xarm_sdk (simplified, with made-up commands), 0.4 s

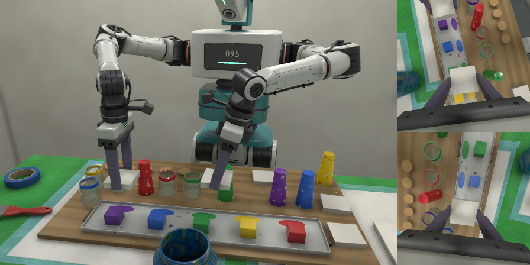R 581 -228 144, -1 1 -100, 99 10 -1, 75. L 540 27 159, -2 -26 -97, -100 -1 2, 75. Base. Camera 1232 147 562, -90 -22 -37, -24 97 0
right.set_servo_cartesian([581.3, -228.0, 144.2, -179.5, -0.4, 95.9])
right.set_gripper_position(500)
left.set_servo_cartesian([540.4, 27.0, 159.1, 178.7, -15.0, -88.9])
left.set_gripper_position(500)
base.move(0.0, 0.0, 0.0)

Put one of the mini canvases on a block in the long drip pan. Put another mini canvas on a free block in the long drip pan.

right.set_servo_cartesian([611.8, -247.1, 83.4, -180.2, -0.1, 96.0])
right.set_gripper_position(462)
left.set_servo_cartesian([586.4, -4.2, 88.9, 180.0, -14.9, -84.6])
left.set_gripper_position(462)
base.move(-0.1, 0.0, 0.0)
